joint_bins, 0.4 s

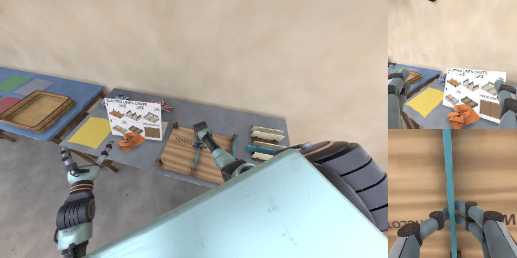R joints 13 0 67 0 -80 -50, 479 -241 76, 0 0 -100, 64 77 0, 1, tips 0 -10 145, 12 9 146, -12 9 146. L joints -25 15 129 1 -15 92, 510 250 434, 99 -11 -5, -11 -98 -17, 126, tips 0 75 145, 12 -74 147, -12 -74 147. Torso joints 931. Base. Head -25 55. Camera 117 -30 902, 52 -24 -82, -42 -91 0

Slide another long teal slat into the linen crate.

128 128 130 128 126 128 0 128 128 128 128 128 128 128 128 128 128 128 128 128 128 128 255 128 128 128 128 128 128 128 128 128 128 128 128 128 128 128
